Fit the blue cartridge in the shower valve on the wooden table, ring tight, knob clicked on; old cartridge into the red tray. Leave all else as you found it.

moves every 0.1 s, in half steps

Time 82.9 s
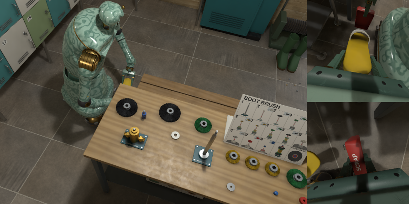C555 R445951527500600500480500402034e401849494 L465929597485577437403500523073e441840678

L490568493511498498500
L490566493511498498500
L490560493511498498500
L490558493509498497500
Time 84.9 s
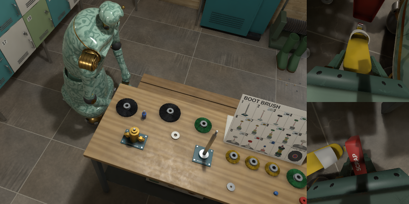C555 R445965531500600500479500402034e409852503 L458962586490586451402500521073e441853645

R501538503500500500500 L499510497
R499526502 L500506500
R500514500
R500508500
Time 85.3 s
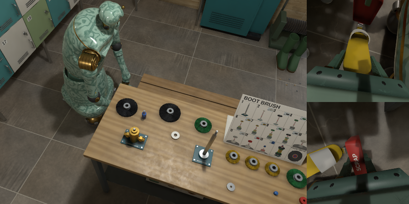C555 R445970531500600500479500402034e415853508 L458963586489586451402500521073e442853643

R500508500
hold
hold
hold
R499500502
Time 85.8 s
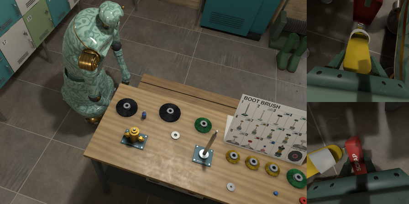C555 R445971531500600500479500402034e416853509 L458963586490586451402500521073e442853643

R499500504
R501500513
R504500519
R506500523
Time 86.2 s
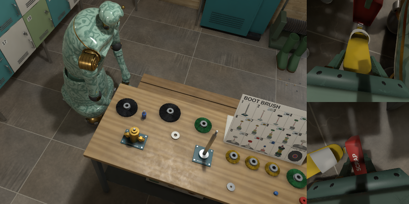C555 R445971533500600499479499402034e417853511 L458963586490586451402500521073e442853643

R504500522
R506498521
R504500515
R502500511
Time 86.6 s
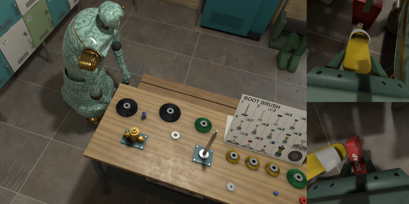C555 R446971537500600499479499402034e418853514 L458963586490586451402500521073e442853643

R501500513
R503500514
R504500512
hold
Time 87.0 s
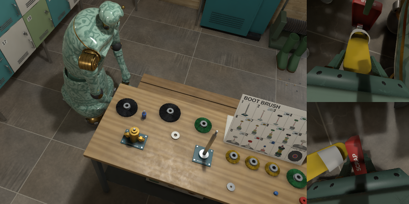C555 R447971540500600499479499402034e419853516 L458963586490586451402500521073e442853643

hold
hold
R501498506
R504498508
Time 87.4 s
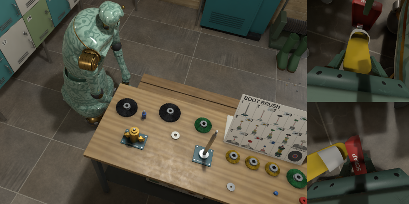C555 R447971540500600499479499402034e419853516 L458963586490586451402500521073e442853643

R503500507
R503500507
R504500508
R504500505
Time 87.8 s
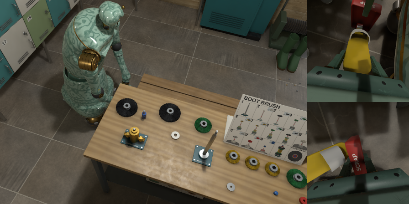C555 R448971542500600499479499402034e420853518 L458963586490586451402500521073e442853643

R502500504
hold
hold
hold
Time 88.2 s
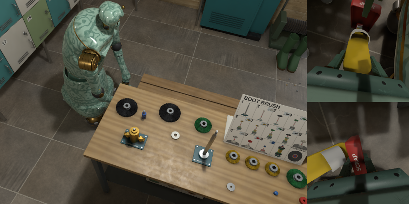C555 R448971542500600499479499402034e421853518 L458963586490586451402500521073e442853643

R501500503
R503500507
R503500509
R503500509
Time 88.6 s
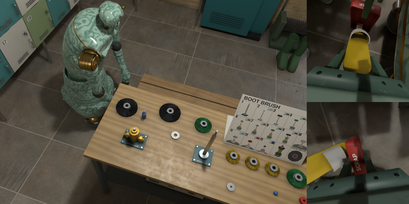C555 R448971543500600499479499402034e421853519 L458963586490586451402500521073e442853643

R502500508
R501500506503500499500
R499498497508500498500
R499498490512500496500
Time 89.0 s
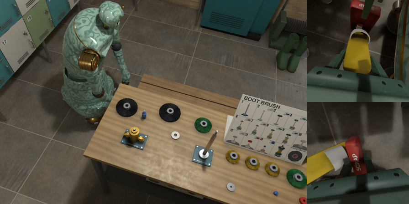C555 R448971544500600502479502402034e421853519 L458963586490586451402500521073e442853643

R497498486515500496500
R497496483515500496500
R497496483515500496500
R496494485515500496500
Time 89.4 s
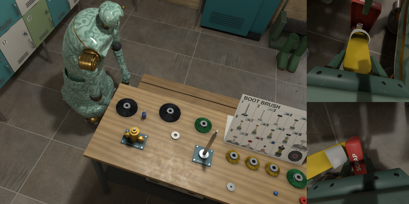C555 R448970541503599514479515403034e418853511 L458963586490586451402500521073e442853643

R497492483514500497500
R496488481514500497500
R496486481514500497500
R493486481514500497500
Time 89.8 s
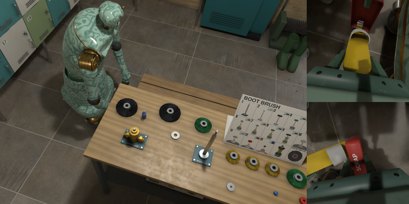C555 R447968536505597524480525405034e416852502 L458963586490586451402500521073e442853643

R496484481514500497500e489492462
R496482481514500497500
R495478482511500498500
R496476485508498498500
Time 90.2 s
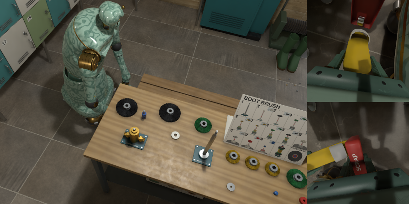C555 R446964532507594533480533408034e414850493 L458963586490586451402500521073e442853643

R494474487508498498500
R494474487507500497500
R496482492
hold
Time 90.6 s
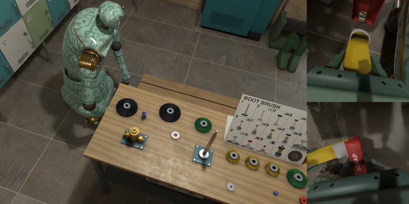C555 R445960530508593536481537409034e411847487 L458963586490586451402500521073e442853643

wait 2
R500498500
hold
L500494507
L504484519
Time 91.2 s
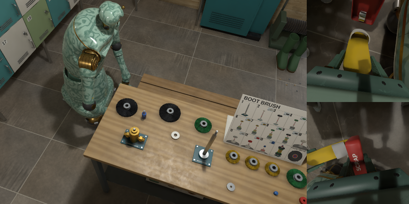C555 R445960530508593536481537409034e411847487 L458963587490587451402500521073e442853643

L509472530
L511464534
L510454533494500501500
L514440526492500502500
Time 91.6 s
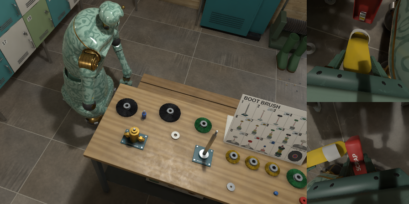C555 R445960530508593536481537409034e411847487 L460954594489586450402500521073e439850656

L516430520489502502500
L516424515486502503500
L517422514485502504500
L516420513485502504500
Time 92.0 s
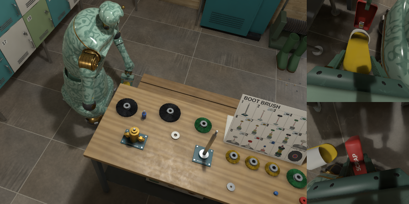C555 R445960530508593536481537409034e411847487 L464938598487581443403500522073e438845670

L515420510486502503500
L514418507486500503500
L514418504486500503500
L512418503485502504500
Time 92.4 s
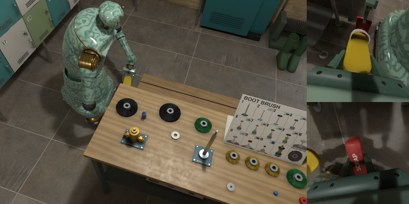C555 R445960530508593536481537409034e411847487 L467921600485575436403500523073e440838681

L512418503485502504500
L512418503486502503500
L511416502486502503500
L511416502485500504500
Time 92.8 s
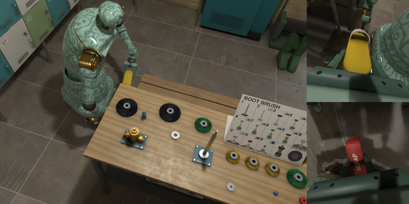C555 R445960530508593536481537409034e411847487 L469905601482569430403500525073e443830690

L513418502485500504500
L513418502486502503500
L514416500486502503500
L514418497486500503500
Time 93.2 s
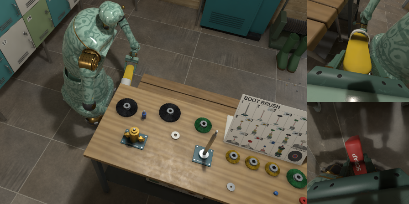C555 R445960530508593536481537409034e411847487 L472885602480561423403500525073e447821698

L517418492485500504500
L520420487485500504500
L525422481486498503500
L527424474489498502500
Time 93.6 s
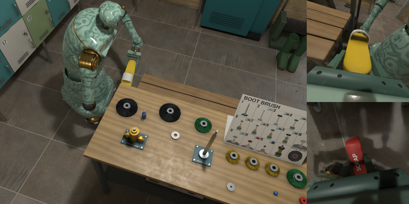C555 R445960530508593536481537409034e411847487 L476869599479553418403500525073e451815701

L529426471489498502500
L529428467488496504500
L532432463488496504500
L534436460489496502500
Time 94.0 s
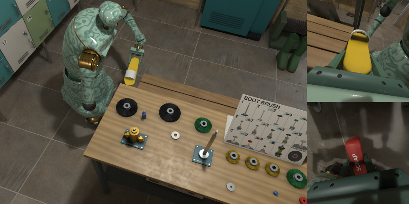C555 R445960530508593536481537409034e411847487 L482856592480547414403500523073e457814700

L539444456490494501500
L544456455492492502500
L548472450493490500500
L551486448496488499500
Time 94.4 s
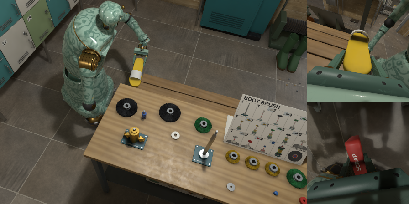C555 R445960530508593536481537409034e411847487 L493846581485542411401500517073e464820694

L551498448497488501500
L552510451500488500500e523544448
L551518452500488500500
L551518452500486500500
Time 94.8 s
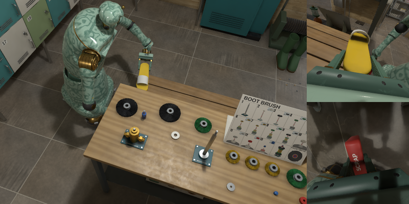C555 R445960530508593536481537409034e411847487 L503848572491542410400499510073e470829683

L551518452501486498500
L551520452501488498500
L550520454500488500500
L550518454500488500500
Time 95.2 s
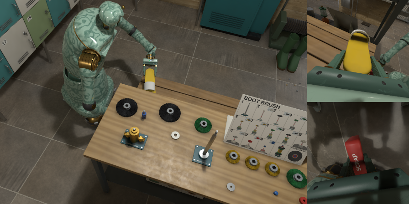C555 R445960530508593536481537409034e411847487 L515853560500543410400499500073e475835671

L550518454501488498500
L548520453501486498500
L551520452501486498500
L550520454501488498500
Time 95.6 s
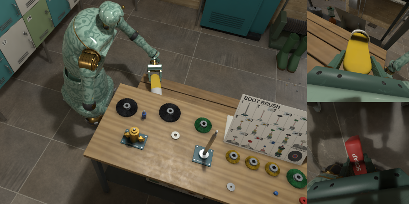C555 R445960530508593536481537409034e411847487 L526857549508544410400500491073e479838659

L539514463500490500500
L518506483
hold
hold
hold
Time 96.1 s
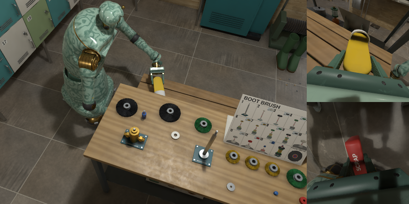C555 R445960530508593536481537409034e411847487 L530858546511544411401500487073e481839653

L498520503501494498500
L499542504501486498500
L499548504502486501500
L501544506502488501500
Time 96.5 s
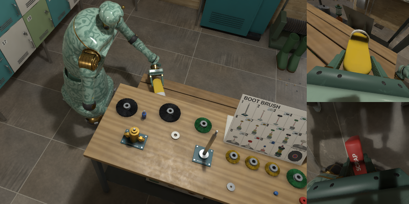C555 R445960530508593536481537409034e411847487 L530865546518545412402500480073e477842652

L501538506503492499500
L499532502503498499500
L499534502504500501500
L499534502
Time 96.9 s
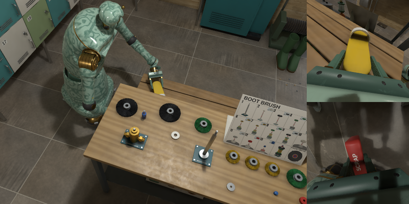C555 R445960530508593536481537409034e411847487 L530873547520546414403500477073e474844651

L499532502504500501500
L498530499504500501500
L498522499
L500514500500500500510
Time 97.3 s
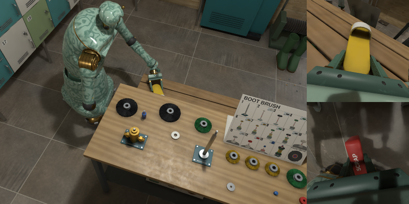C555 R445960530508593536481537409034e411847487 L530880547520548415403500477073e474844650

L500506500500500500507
hold
hold
L499498502500500500516
